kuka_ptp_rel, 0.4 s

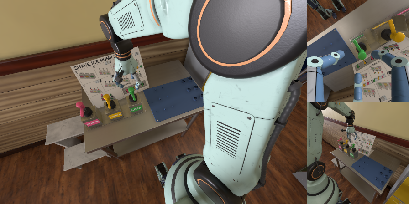R joints -19 12 97 -3 63 -10, 439 148 281, 0 0 -100, 86 51 0, 68, tips 0 -42 147, 37 21 147, -36 21 147. Torso joints 274. Base. Head -21 57. Camera 39 185 703, 51 -20 -84, -36 -93 0

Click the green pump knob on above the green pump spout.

PTP_REL {A1 -1.50, A2 -4.81, A3 5.32, A4 -0.22, A5 -0.40, A6 1.61}
GRIP(69.1)
